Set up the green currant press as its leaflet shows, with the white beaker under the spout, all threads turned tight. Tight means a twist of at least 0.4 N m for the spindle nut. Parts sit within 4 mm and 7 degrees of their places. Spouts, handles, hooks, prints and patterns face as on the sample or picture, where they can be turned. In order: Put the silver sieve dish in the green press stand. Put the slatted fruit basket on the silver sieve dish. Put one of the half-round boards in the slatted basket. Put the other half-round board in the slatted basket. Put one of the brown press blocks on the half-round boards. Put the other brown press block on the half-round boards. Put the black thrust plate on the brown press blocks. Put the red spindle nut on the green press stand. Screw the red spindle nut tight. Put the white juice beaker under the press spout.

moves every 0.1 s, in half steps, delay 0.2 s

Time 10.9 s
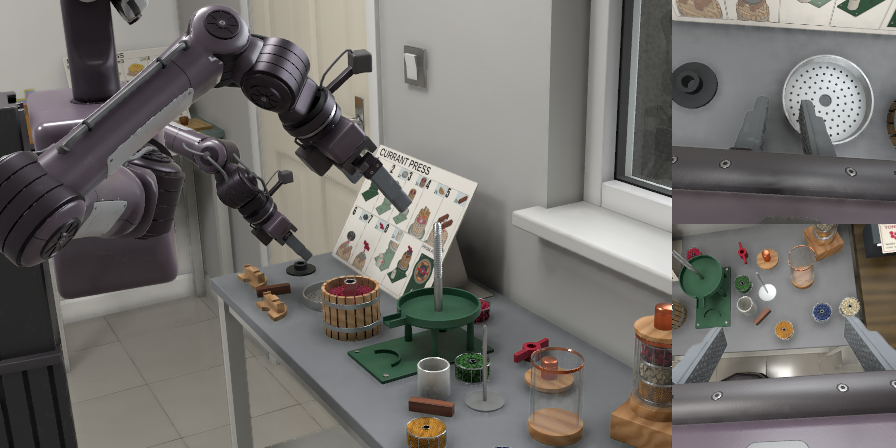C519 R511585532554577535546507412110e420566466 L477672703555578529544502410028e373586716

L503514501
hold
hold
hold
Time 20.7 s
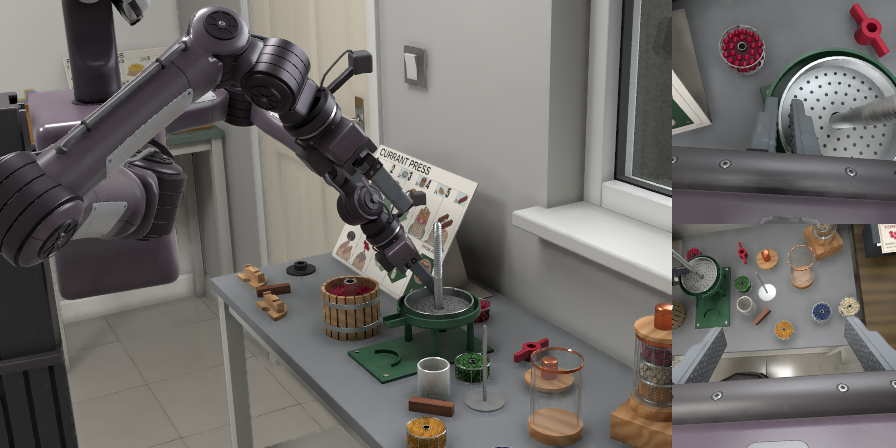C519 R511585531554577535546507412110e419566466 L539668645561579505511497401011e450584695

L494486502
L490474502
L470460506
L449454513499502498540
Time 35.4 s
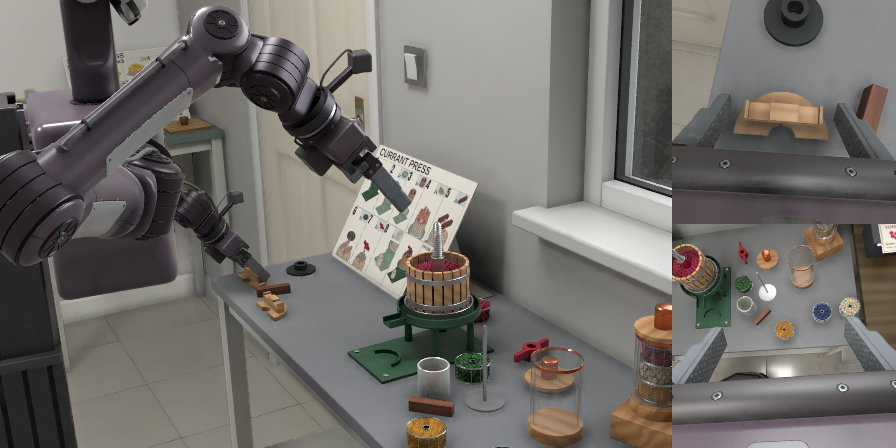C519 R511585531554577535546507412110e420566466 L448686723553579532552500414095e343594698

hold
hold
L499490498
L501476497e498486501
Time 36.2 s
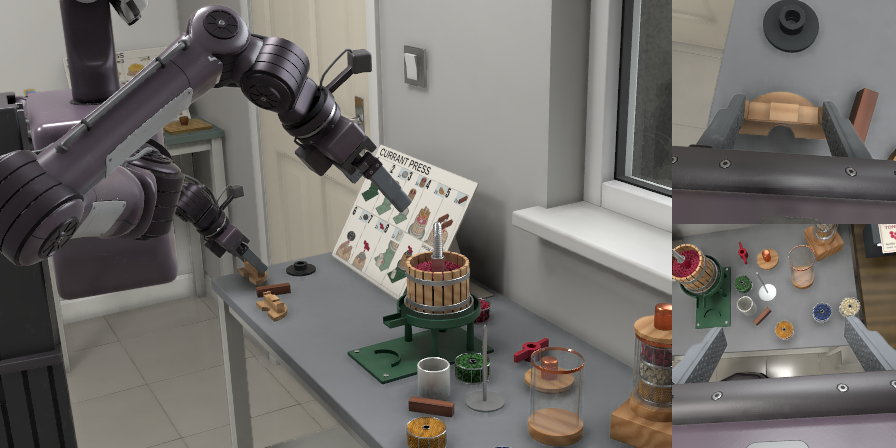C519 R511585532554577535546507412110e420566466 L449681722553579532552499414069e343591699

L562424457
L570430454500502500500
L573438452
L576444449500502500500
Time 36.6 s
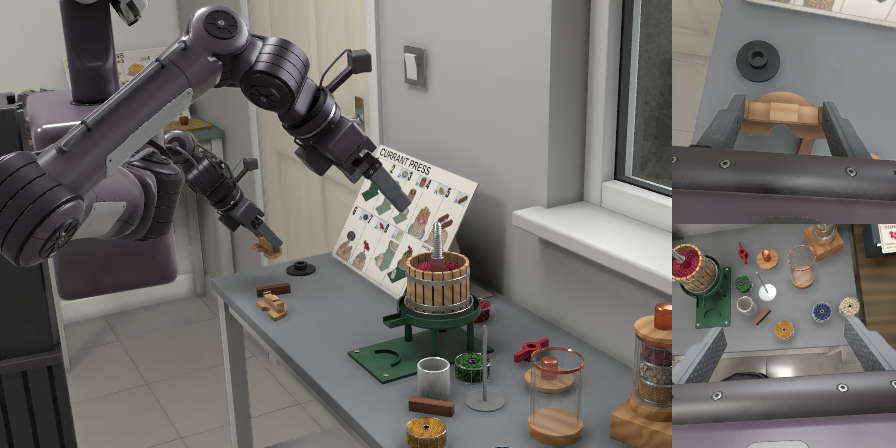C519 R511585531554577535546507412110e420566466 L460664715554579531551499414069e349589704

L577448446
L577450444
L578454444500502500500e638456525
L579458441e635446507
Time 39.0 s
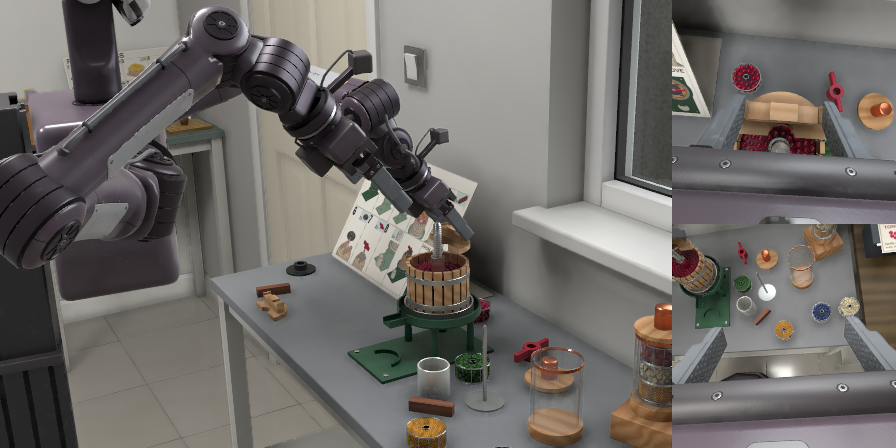C519 R511585531554577535546507412110e420566466 L548637635555579527544500410069e462565670

L492508501
L487518501501500497500
L489520500
L491516499
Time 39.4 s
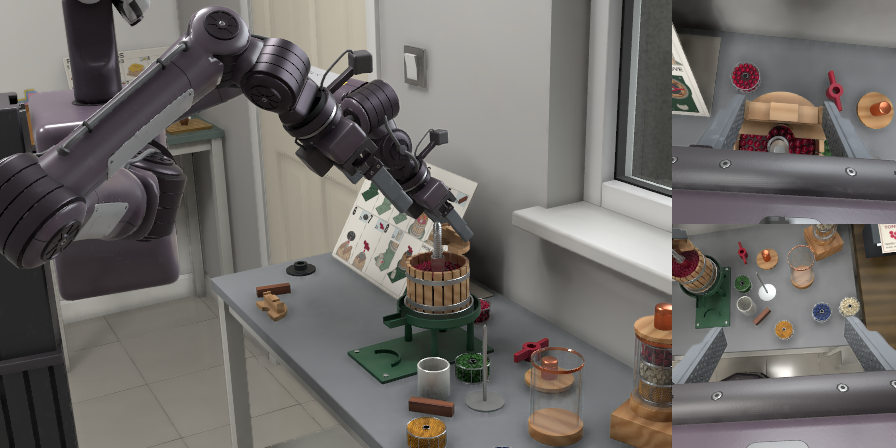C519 R511585531554577535546507412110e420566466 L547638635555579527544500410069e462565670

L491512499
L490508498
L493508499
L496510500
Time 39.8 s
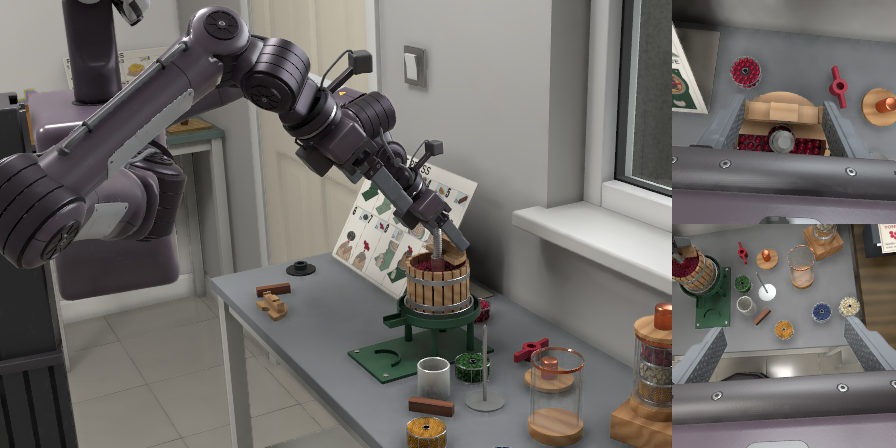C519 R511585531554577535546507412110e420566466 L546642635556578528544500410069e462567671

L498512501
L499514503
L499514503
L496510502
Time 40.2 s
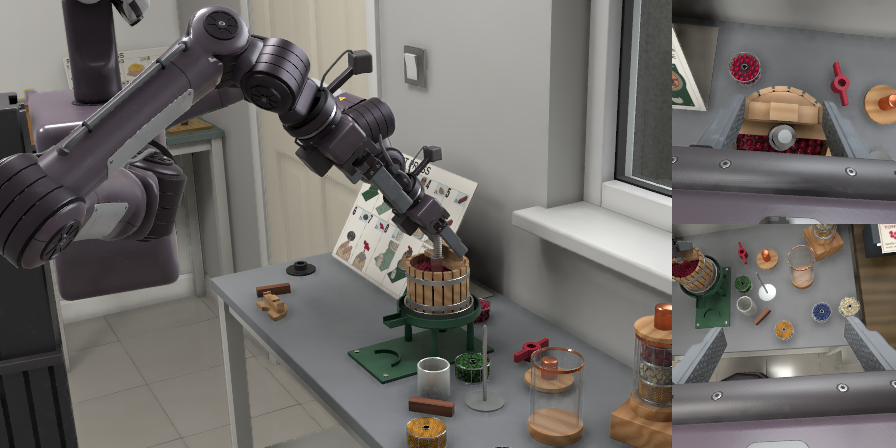C519 R511585531554577535546507412110e420566466 L545644634556578528544500410069e463568671

L496504502
hold
hold
hold
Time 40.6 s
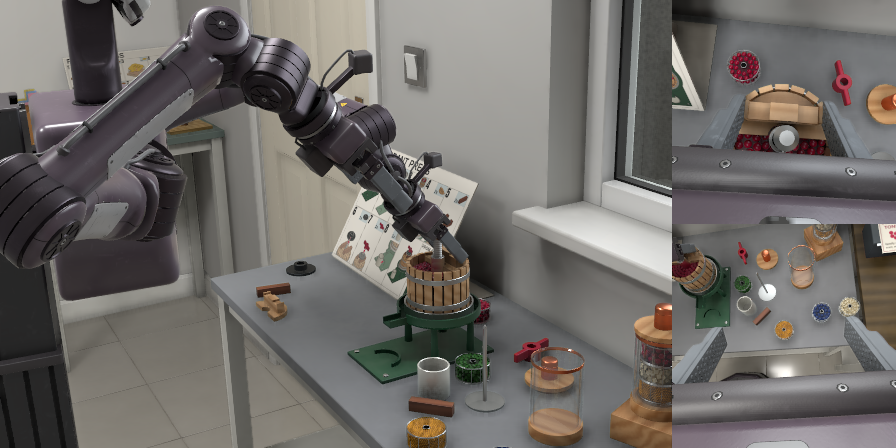C519 R511585531554577535546507412110e420566466 L545647634556578527544500410069e463570671

L498500501500500500514
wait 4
L496498502500500500500
L494494500
L488486496
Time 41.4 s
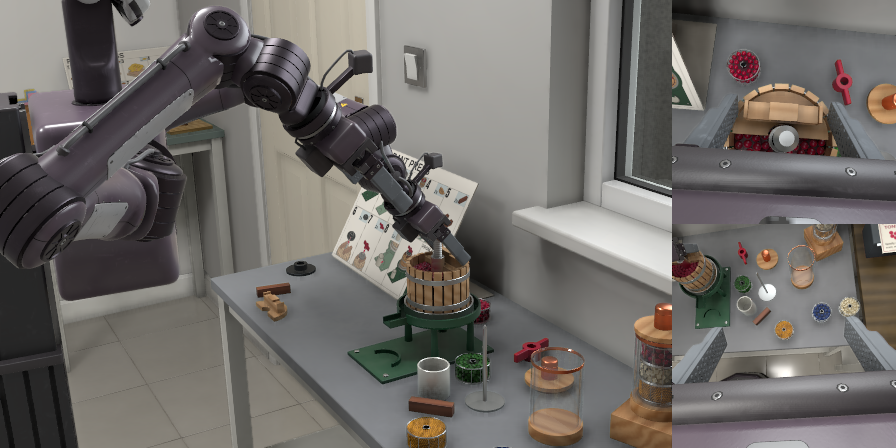C519 R512585531554577535546507412110e420566466 L545647634556578527544500410083e463570671

L475478491e497484499
L462470486498498501500e493464494
L444468486491490499500e485444495
L426470489482478499500e477436501
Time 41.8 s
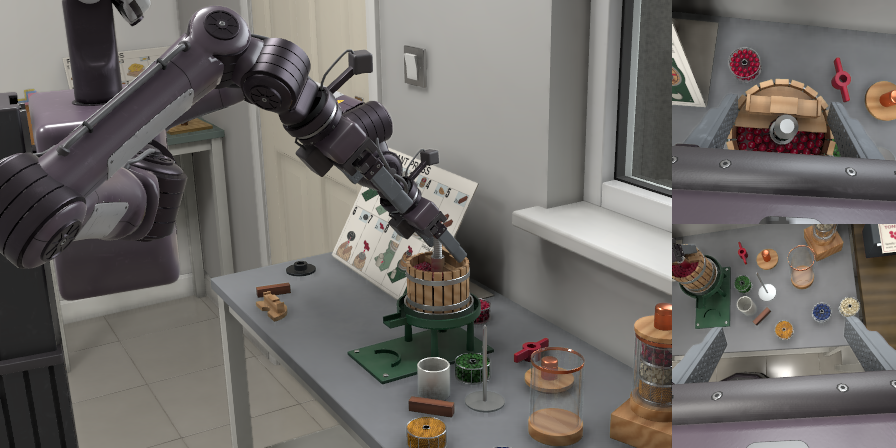C519 R512585531554577535546507412110e420566466 L544645633556578527544500410083e462568671

L416478502473464498512e470438510
L414486516464452497500e464444522
L414496527459444500500e461458536
L417502534460440502500e457468544
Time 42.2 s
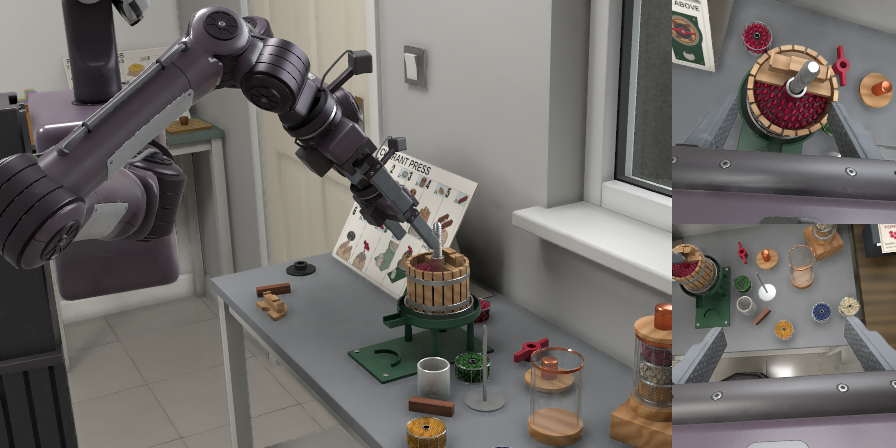C519 R511585531554577535546508412110e420566466 L530639631553581526555491417083e457554672

L420506542461440501500e457486553
L424510547463438500500e458506565
L426512550464438502500e455516569
L428514551467438505500e448504558
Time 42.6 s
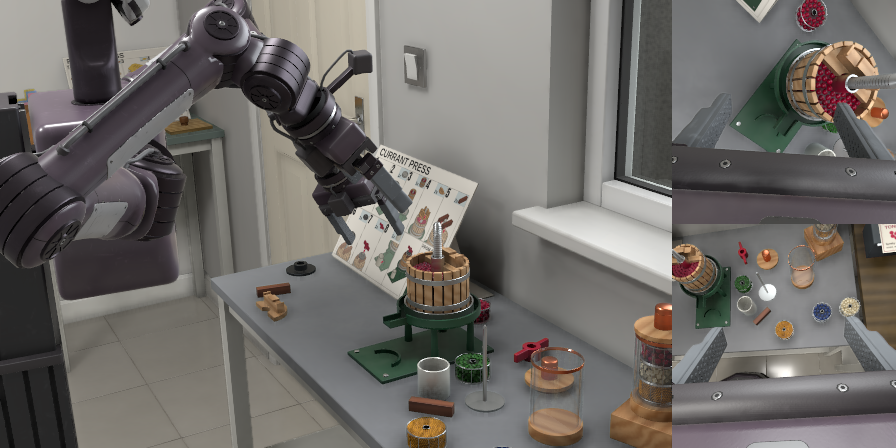C519 R511585531554577535546508412110e420566466 L510638638543588521585468459095e447547682

L430518555469436504500e444506553
L432520556472436505500e442520559
L435522557473436507500e442532559
L438526558474434506500e439536556
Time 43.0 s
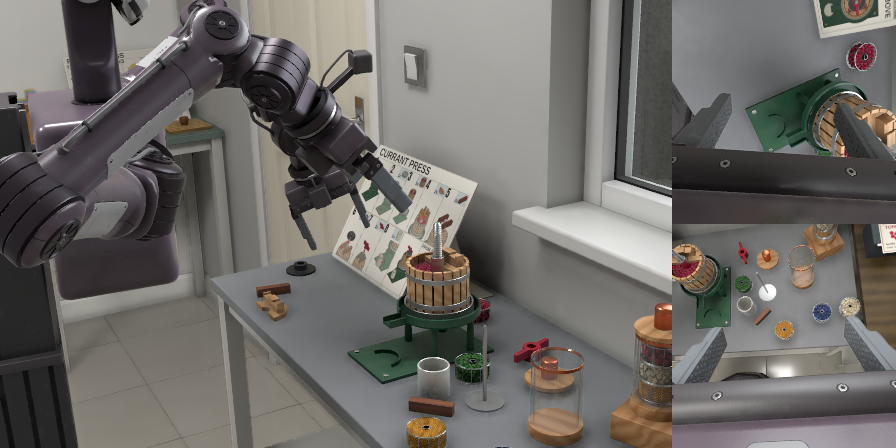C519 R511585531554577535546507412110e420566466 L496641648533593516594465505095e436549696

L439530558477434507500e438538549
L441534557478434509500e439538541
L443536556480434510500
L445540555485434511500
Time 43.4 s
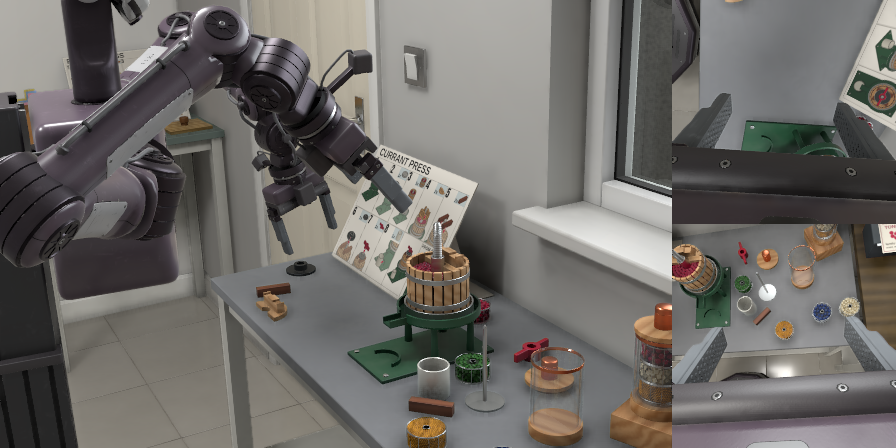C519 R511585531554577535546507412110e420566466 L480648662521597510575478562095e421557709

L448548552486432512500
L453554548488432512500
L460556540490432513500
L469556530491434515500
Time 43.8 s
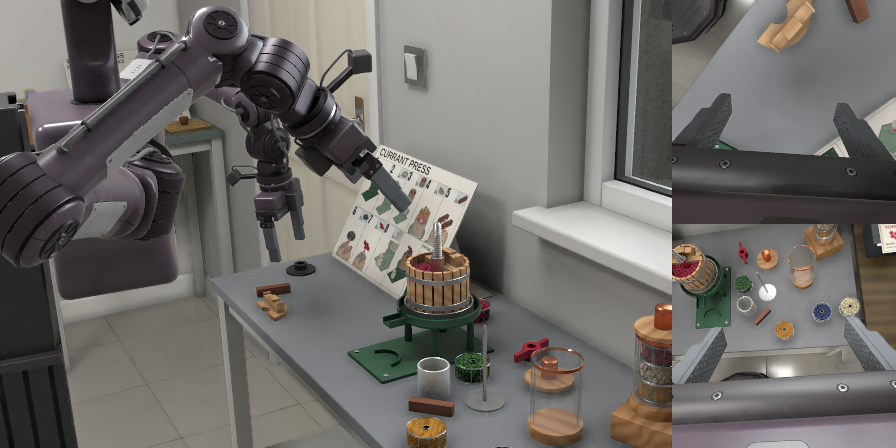C519 R511585531554577535546507412110e420566466 L469657674509600504535493594095e408566716

L478552520493434514500
L485544511495436515500
L488534503496448512500
L493522499499464509500
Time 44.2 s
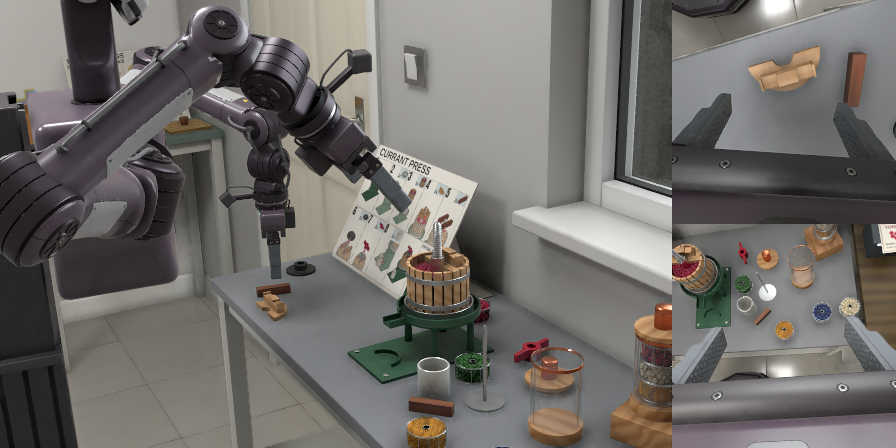C519 R511585531554577535546507412110e420566466 L462670681498600498483501599095e405574718

L496512500500480504500
L497504499501492502500
hold
hold
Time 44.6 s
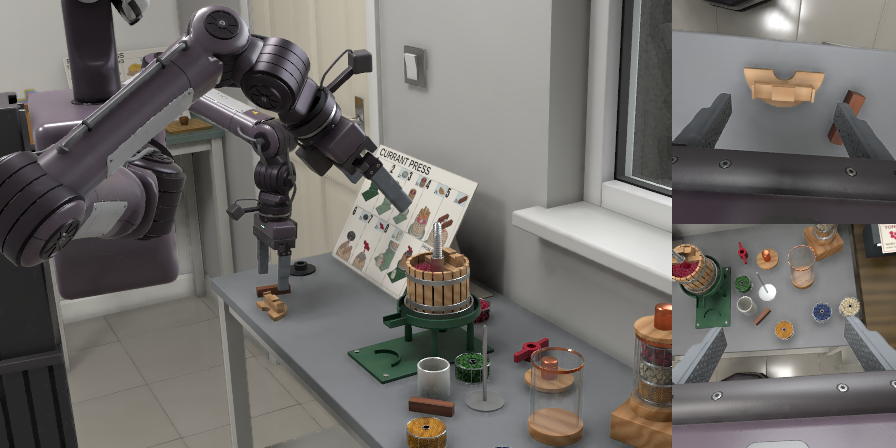C519 R511585531554577535546507412110e420566466 L460676682491599495456500590095e408576718

hold
hold
L498514501
L497530499
L497540497
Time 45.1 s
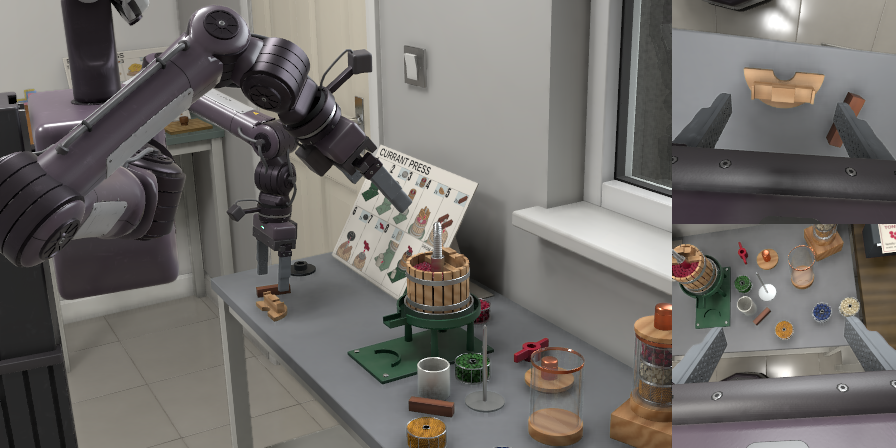C519 R511585531554577535546507412110e420566466 L460676682491599495454500589095e408576717

L497542497499502498500
L497532499
L497520499500500500462
Le501510502
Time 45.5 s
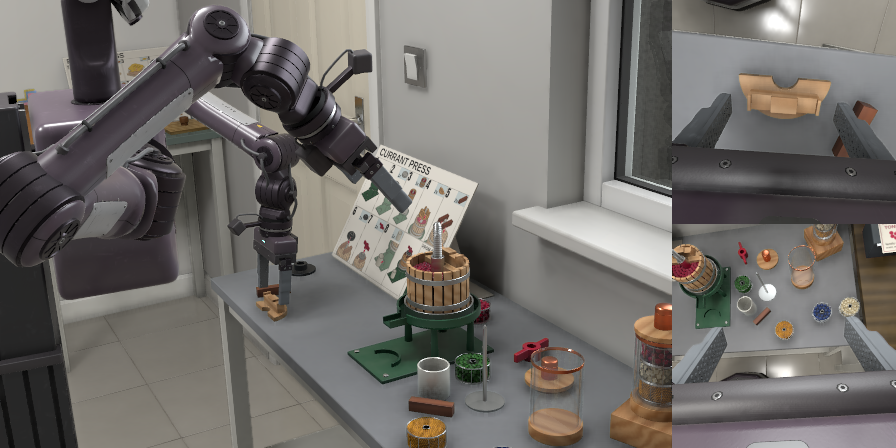C519 R511585531554577535546507412110e420566466 L460684681491599495454500589095e411579717

L498502501
hold
hold
hold
